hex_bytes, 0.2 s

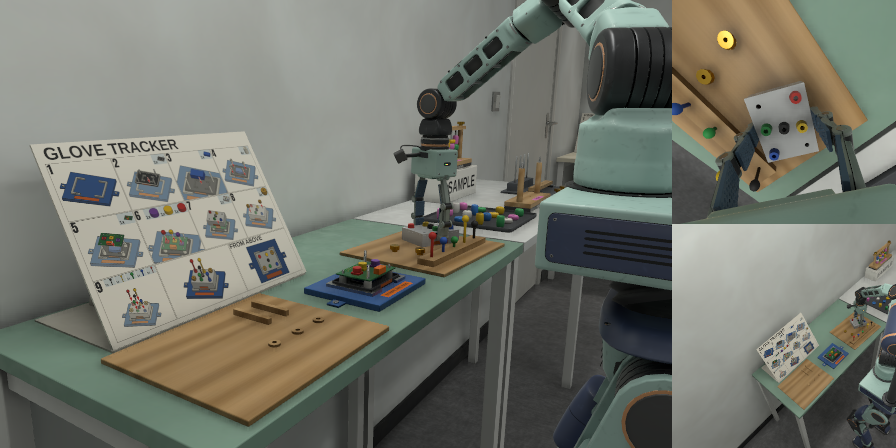R 220 288 1268, -1 100 0, -47 0 88, 79. Base. Camera 1147, 0 22 98, 100 -1 0

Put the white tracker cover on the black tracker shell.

8097FD7A0800800800827800800800
